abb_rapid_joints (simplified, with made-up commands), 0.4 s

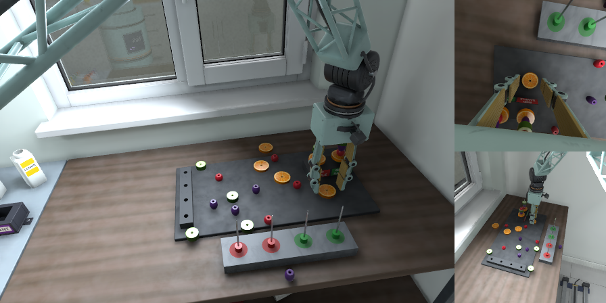R joints 23 61 79 0 41 -55, 880 -366 54, 0 0 -100, -53 85 0, 62. Torso joints 234. Base. Camera 218 -412 659, 69 38 -61, 43 -90 -7
MoveAbsJ [23.3,60.7,78.9,0.0,40.7,-55.5], v10, fine, tool0;
g_MoveTo 62.2;
Set_torso [234.2];
Set_base [0.0,0.0,0.0];

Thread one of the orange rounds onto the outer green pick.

MoveAbsJ [23.3,61.7,78.9,0.1,39.6,-55.5], v50, fine, tool0;
Set_base [0.0,-0.1,0.0];
